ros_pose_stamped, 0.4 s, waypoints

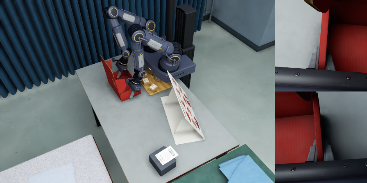R 406 -72 807, 46 2 -89, 3 -100 0, 9. L 401 173 800, 41 2 -91, 4 -100 -1, 9. Base. Camera 827 1351 2132, -26 -64 -72, -90 43 -6
right_pose: {position: {x: 0.4065, y: -0.0724, z: 0.8071}, orientation: {x: -0.971, y: -0.016, z: -0.239, w: 0.004}}
right_gripper: {position: 0.0087}
left_pose: {position: {x: 0.4015, y: 0.1725, z: 0.8001}, orientation: {x: -0.977, y: -0.018, z: -0.212, w: 0.008}}
left_gripper: {position: 0.0089}
base: {forward: 0.0000, left: 0.0000, turn_left: 0.000}

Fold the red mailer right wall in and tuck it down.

right_pose: {position: {x: 0.4063, y: -0.0708, z: 0.7948}, orientation: {x: -0.970, y: -0.016, z: -0.243, w: 0.005}}
right_gripper: {position: 0.0083}
left_pose: {position: {x: 0.4009, y: 0.1711, z: 0.7903}, orientation: {x: -0.976, y: -0.018, z: -0.216, w: 0.009}}
left_gripper: {position: 0.0084}
base: {forward: 0.0000, left: 0.0001, turn_left: 0.000}
